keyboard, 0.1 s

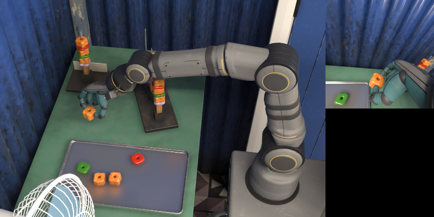R -191 896 805, -27 91 -31, -77 0 64, 14, tips 14 20 91, 14 57 92, 6 37 53. Base. Camera 1814, 0 74 68, 100 0 0

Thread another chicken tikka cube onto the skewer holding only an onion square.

> d10 r8 w19 e4 x14
